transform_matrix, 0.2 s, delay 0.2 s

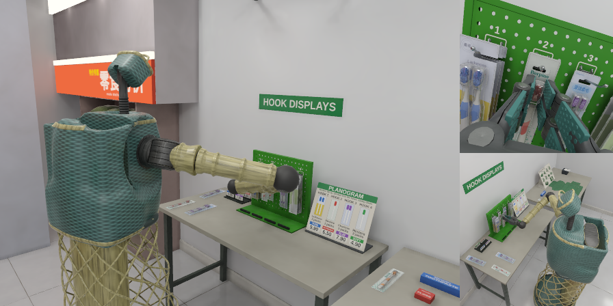R 733 -389 244, 96 -29 3, -29 -96 -1, 15. Base. Camera -1027 -1177 798, 85 49 -21, 50 -86 2
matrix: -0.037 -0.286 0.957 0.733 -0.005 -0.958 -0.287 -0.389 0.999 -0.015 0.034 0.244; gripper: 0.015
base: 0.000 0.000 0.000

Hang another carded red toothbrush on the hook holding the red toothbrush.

matrix: -0.036 -0.294 0.955 0.752 -0.005 -0.956 -0.295 -0.396 0.999 -0.015 0.033 0.240; gripper: 0.013
